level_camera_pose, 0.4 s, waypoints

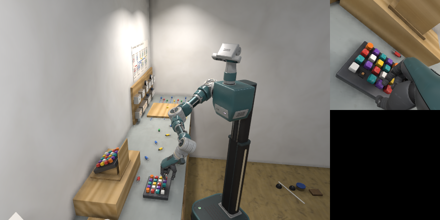R 17 800 966, 6 100 -1, -99 6 15, 12, tips 15 28 125, 15 66 126, 6 44 74, -10 40 66, -21 39 59. Base. Camera 866, 0 39 92, 100 0 0
R504700492506600499401506515012t500500500i500500500m500500500r500500500l500500500 B500500500

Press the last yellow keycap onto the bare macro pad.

R504696493506600499401506516016t500497500i500503500m500500499r500500499
